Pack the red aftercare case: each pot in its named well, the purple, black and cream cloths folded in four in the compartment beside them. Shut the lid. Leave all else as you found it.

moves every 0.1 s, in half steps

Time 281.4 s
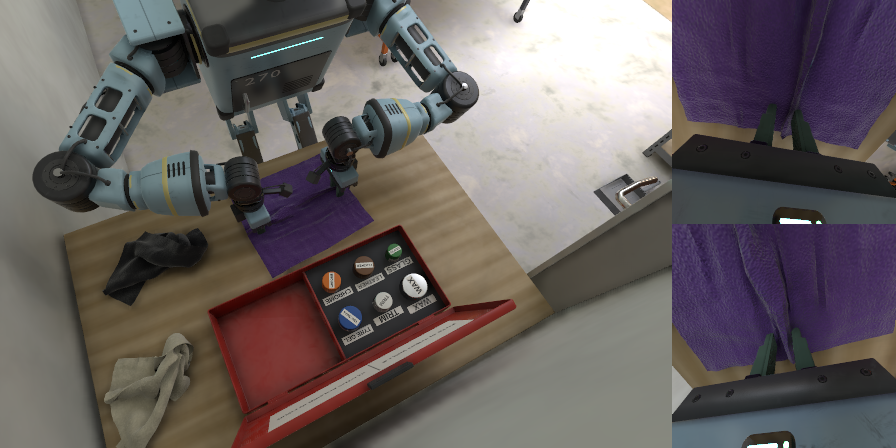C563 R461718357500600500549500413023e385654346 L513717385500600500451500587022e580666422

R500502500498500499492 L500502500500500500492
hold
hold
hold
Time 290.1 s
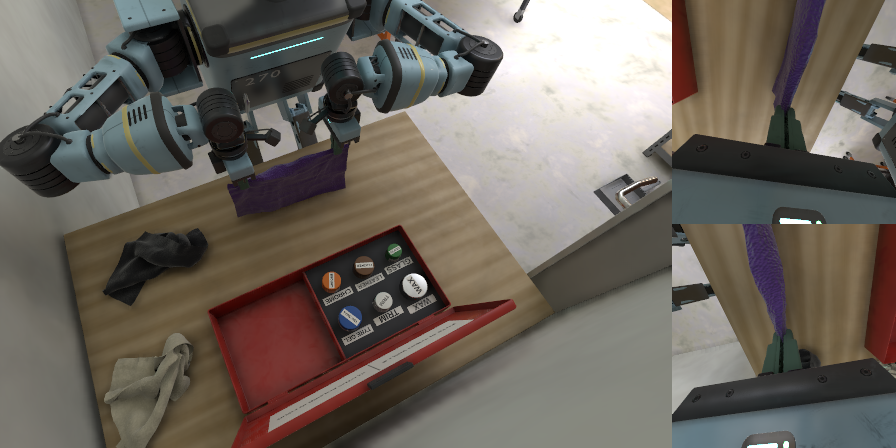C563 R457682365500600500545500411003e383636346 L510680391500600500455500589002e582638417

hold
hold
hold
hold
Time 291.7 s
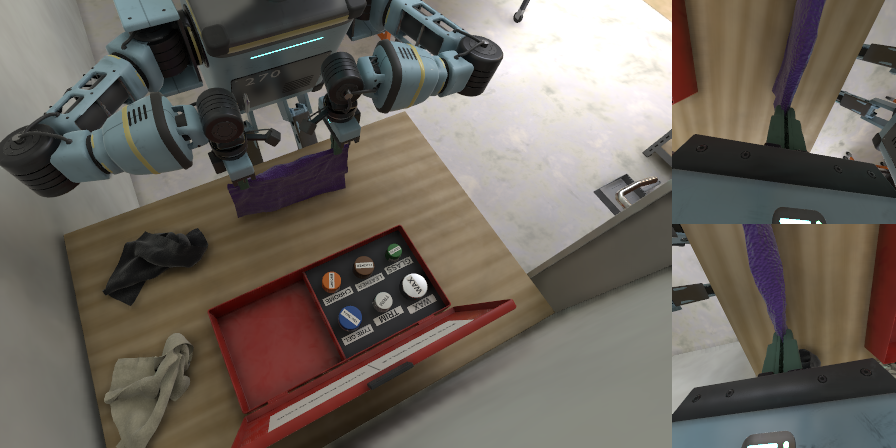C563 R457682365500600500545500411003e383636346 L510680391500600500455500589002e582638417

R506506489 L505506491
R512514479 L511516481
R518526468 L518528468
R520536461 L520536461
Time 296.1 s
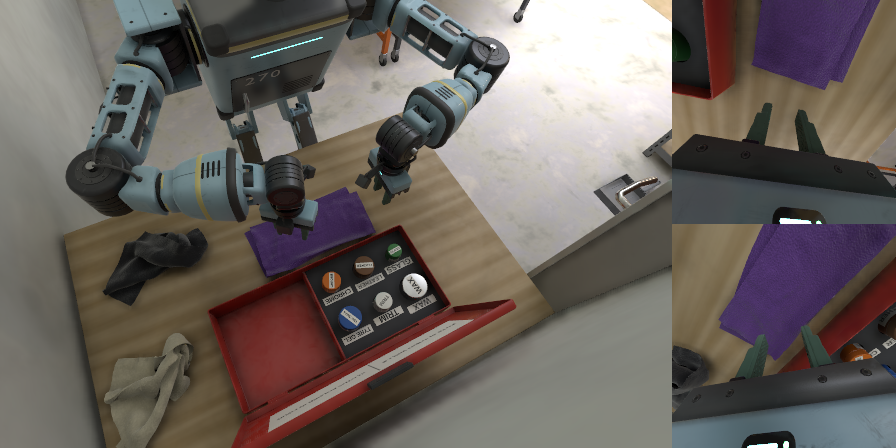C563 R485698343500600500598500478048e408643340 L540699372500600500455500590034e592647428

R512486521500466500503 L515488524
R512486521500466500500 L513488524
R512486521500466500503 L513490524500500500504
R513486522500466500500 L515490524
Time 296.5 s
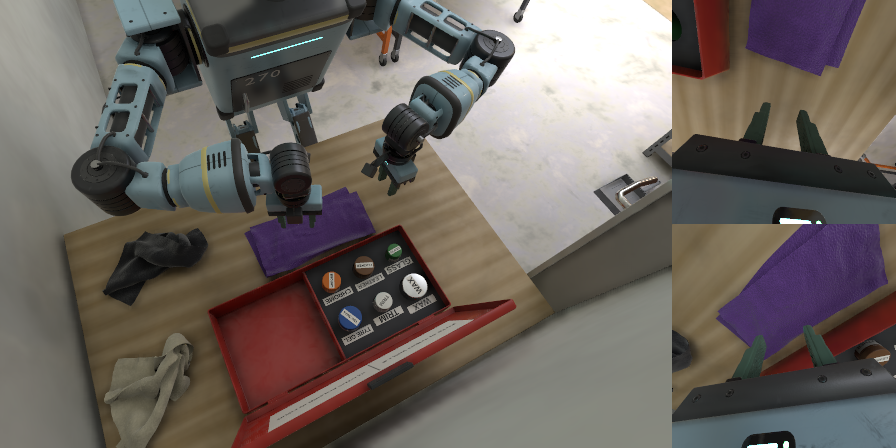C563 R488695348500600500600500508054e411642340 L543696378500600500456500590038e595646433

R512486521500468500503 L515490524
R512488521499466502500 L512490526
R512488521500466500503 L512490526
R510488519500470500500 L513490522
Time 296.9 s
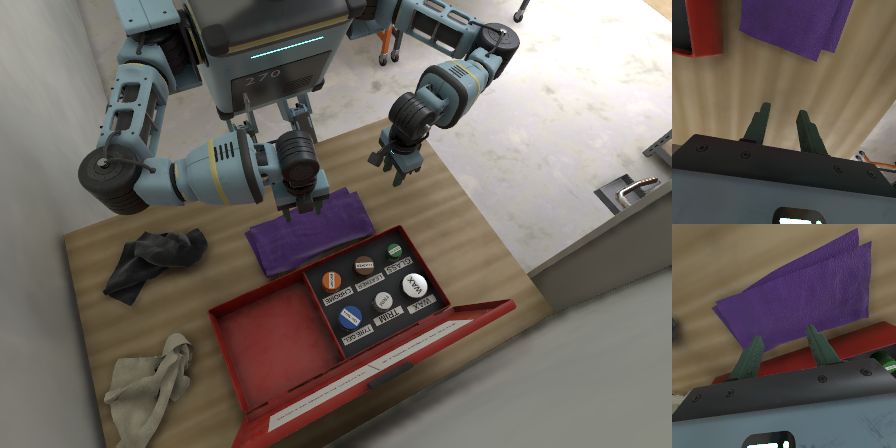C563 R491692353500600500595500532060e415641340 L546694383500600500456500590038e599646438

R509488516500474500500 L510490519500500500503
R509492512500480500500 L508494513
R504496508500488500500 L506496508
R501498503
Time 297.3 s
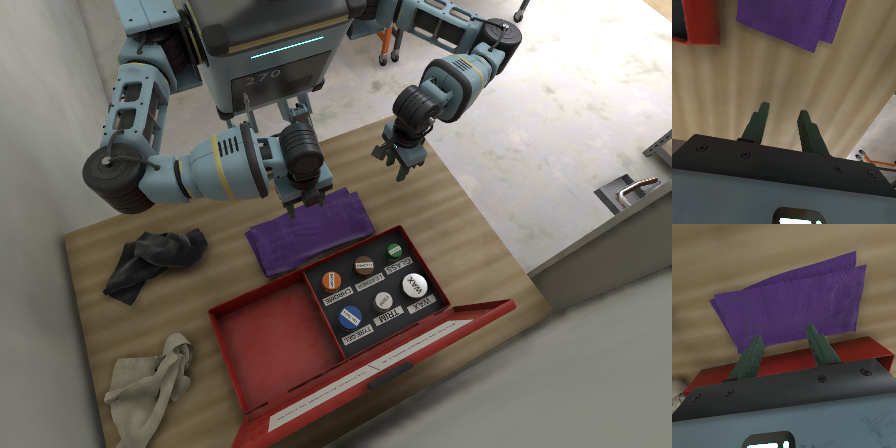C563 R492690355500600500590500544060e417640340 L548693386500600500455500590041e601645441

R500498500500498500500
R500500500 L500500500
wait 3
R502512501
R503528499500500500496
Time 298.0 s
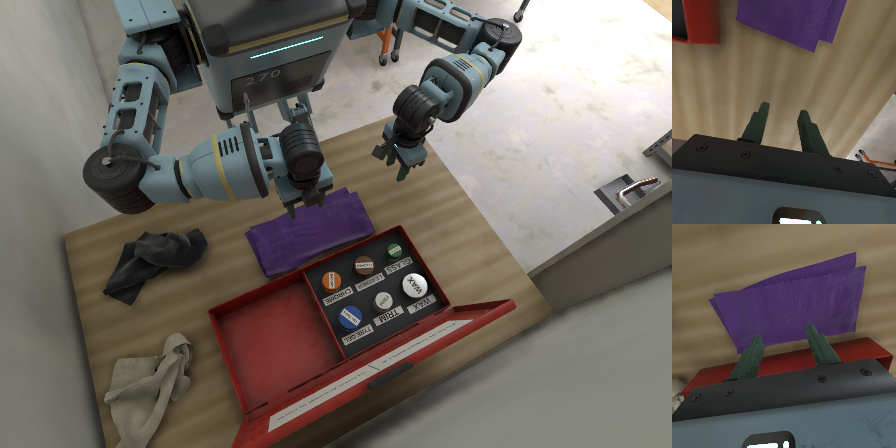C563 R492691355500600500589500545060e417640340 L548693386500600500455500590041e601645442

R505546498
R508558496e504524501
R509566499e508526503
R509564499500500500495
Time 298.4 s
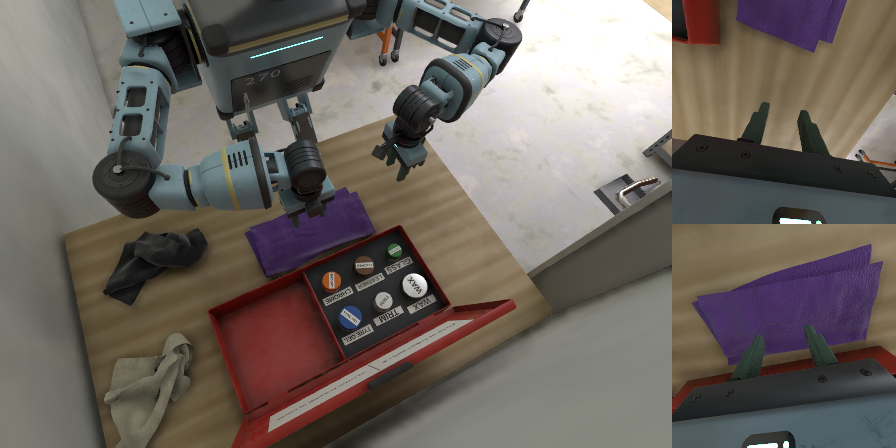C563 R494703354500600500589500545056e418646341 L548693386500600500455500590041e601645442

R509562499
R507554498
R504538499
R501524498
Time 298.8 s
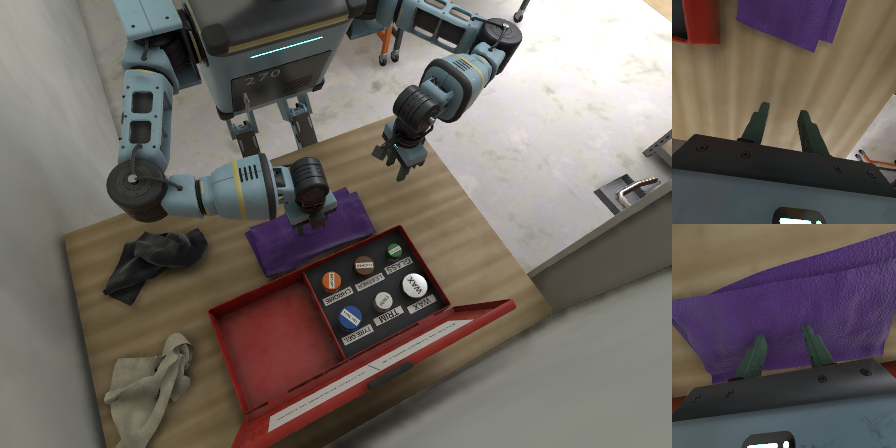C563 R495714354500600500589500545051e420652341 L548693386500600500455500590041e601645442

R501516498
R500512500
R502510501
R500510500
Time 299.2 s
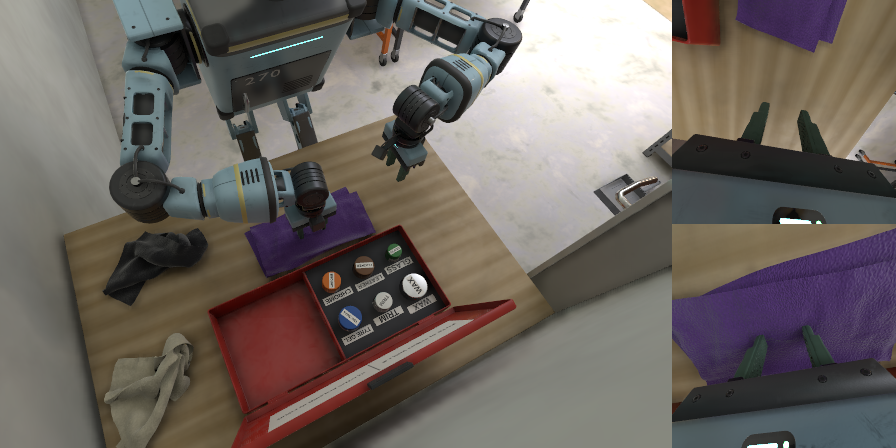C563 R495718354500600500589500545051e420653342 L548693386500600500456500590041e601645442

R500506500
hold
hold
R500502500500502500490
hold
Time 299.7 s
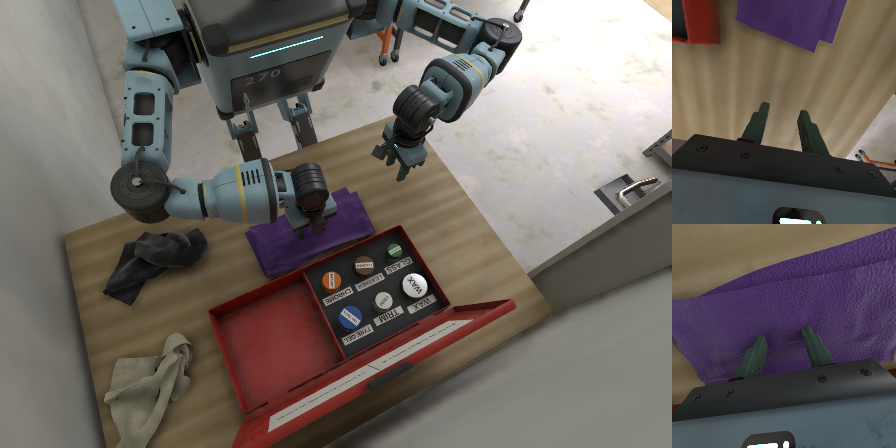C563 R495718354500600500590500544043e420654342 L548693386500600500456500590041e601645442

hold
R500502500500500500497
hold
hold
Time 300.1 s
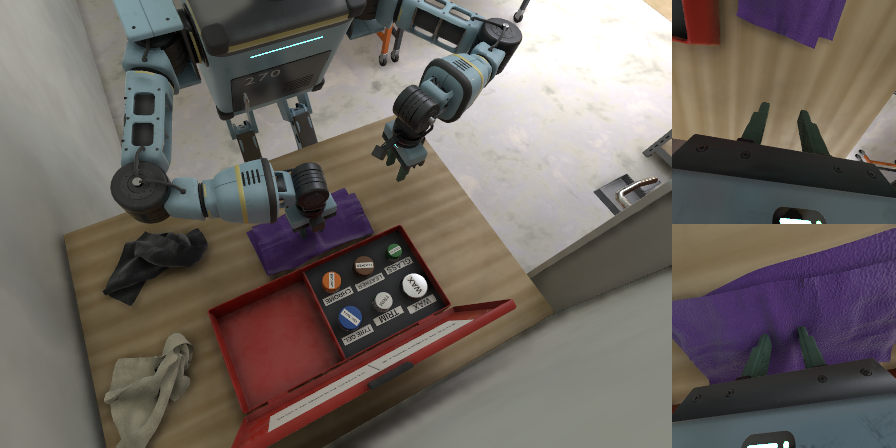C563 R495718354500600500590500544038e420654342 L548693386500600500455500590041e601645442

R500500500501500498492
hold
R500502500
hold
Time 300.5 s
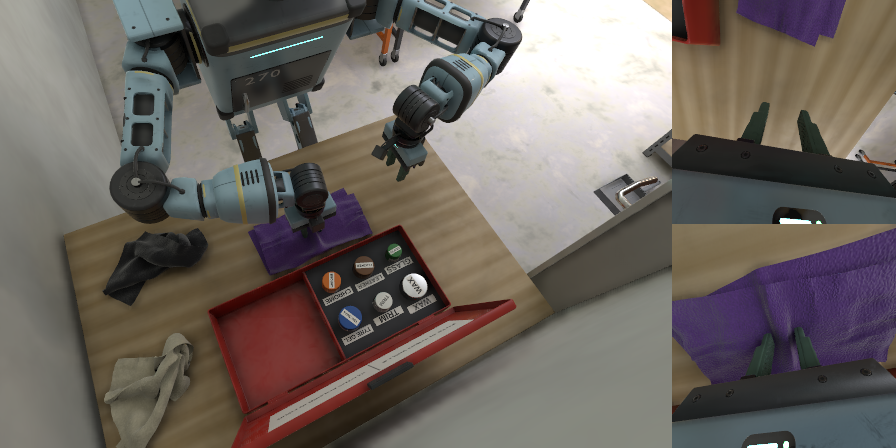C563 R495718354500600500590500544030e420654342 L548693386500600500455500590041e601645442

R500502500500500500490
hold
hold
hold
R500502500500500500490
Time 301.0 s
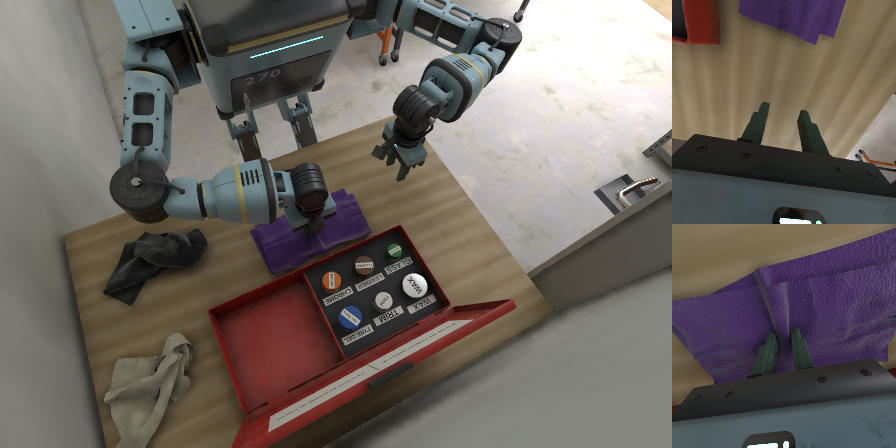C563 R495718354500600500590500544020e420654342 L548693386500600500455500590041e601645442

hold
hold
hold
R500502500500500500494
R500502500500500500494
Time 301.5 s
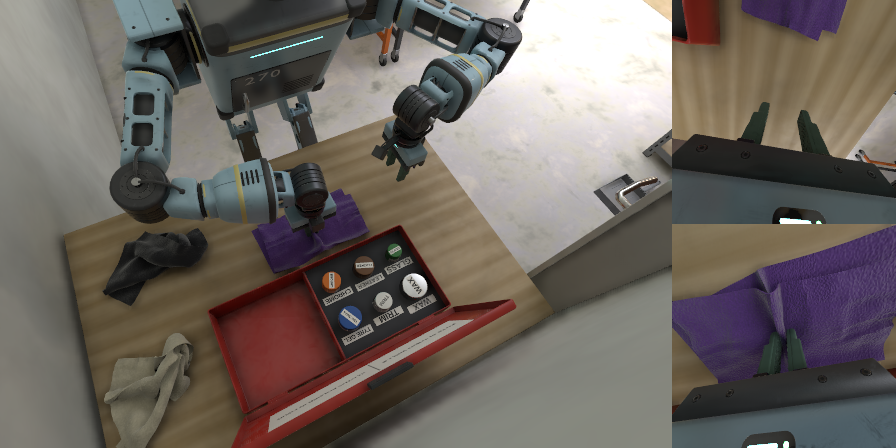C563 R495718354500600500590500544010e420654342 L548693386500600500455500590041e601645442

R500502500500500500495
R500502500500500500495
hold
hold
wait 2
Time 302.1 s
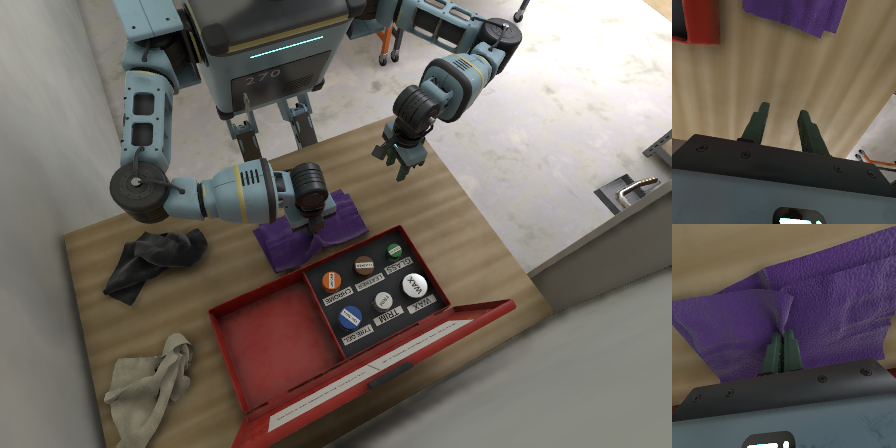C563 R495718354500600500590500544004e420654342 L548693386500600500455500590041e601645442

R500490500
R500478500
R500468500
R499466502
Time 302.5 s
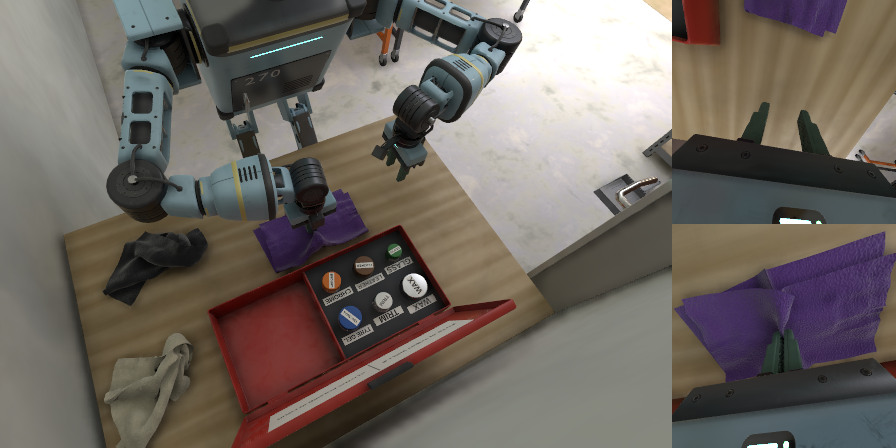C563 R495713354500600500590500544004e419652341 L548693386500600500455500590041e601645442

R500464500
R500466500
R500464500
R500466500
